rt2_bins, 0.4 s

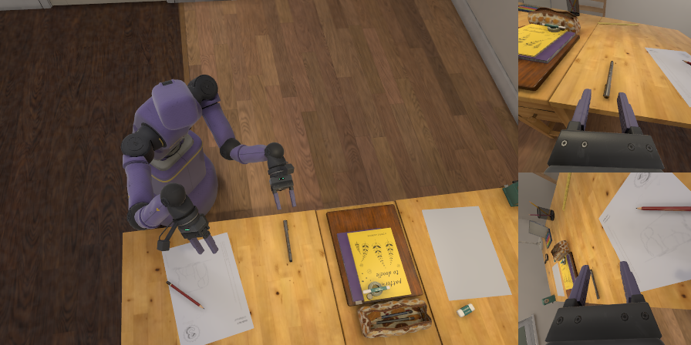R 522 -292 156, 74 -20 -64, -66 -36 -66, 44. L 609 -12 52, 74 -63 -24, -65 -76 -1, 39. Camera 729 -442 1140, -21 39 -90, 80 60 7

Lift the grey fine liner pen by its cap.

0 128 128 128 128 128 128 90 145 106 107 170 176 111 127
